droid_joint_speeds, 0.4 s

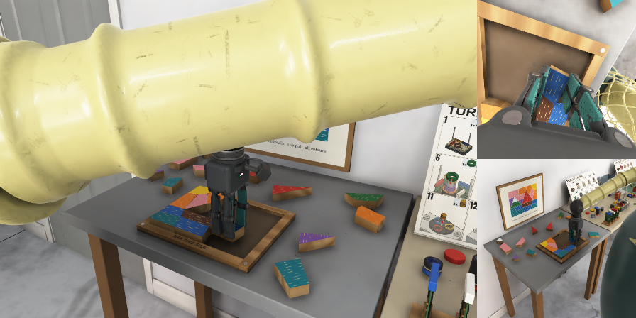R joints 116 60 50 130 -91 -69 -22, 552 -265 48, 0 0 -100, -100 5 0, 35. Torso joints 654. Base. Camera 0 -597 455, 81 45 -38, 48 -87 -1

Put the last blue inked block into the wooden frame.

[-0.02, -0.01, -0.02, -0.01, -0.03, 0.03, 0.01, 0.73, 0.000, 0.000, 0.000, 0.000]
